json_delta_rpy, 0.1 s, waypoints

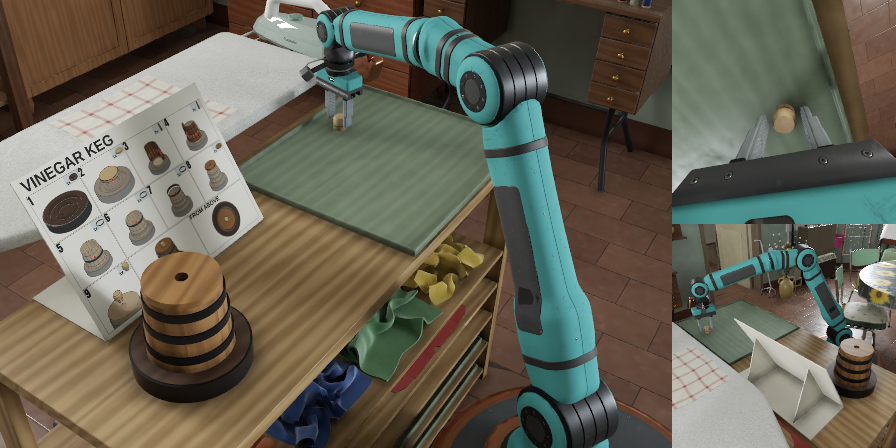R 828 -317 36, 0 0 -100, 98 -17 0, 46. Camera -172 965 938, 49 -63 -60, -79 -62 0

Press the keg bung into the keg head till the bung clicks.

{"arm": {"position": {"x": 0.2, "y": -0.5, "z": 0.6}}}
